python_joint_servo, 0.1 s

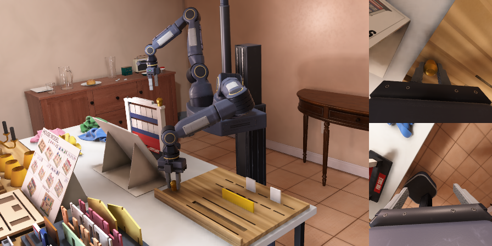R joints 4 -6 -30 120 -24 56 10, 269 -411 298, 0 0 -100, -52 -85 0, 110. L joints 69 71 62 87 91 -69 -116, 455 437 39, -1 0 -100, -74 67 0, 30. Torso joints 587. Base. Camera 865 1778 737, -32 -90 -29, -93 35 -7
right.servo_j([0.061, -0.099, -0.520, 2.086, -0.412, 0.980, 0.173])
right.gripper.move(0.110)
left.servo_j([1.201, 1.245, 1.073, 1.510, 1.596, -1.202, -2.027])
left.gripper.move(0.030)
torso.move(0.587)
base.move(0.000, 0.000, 0.000)

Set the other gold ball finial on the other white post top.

left.servo_j([1.203, 1.199, 1.099, 1.532, 1.634, -1.229, -2.027])
left.gripper.move(0.001)
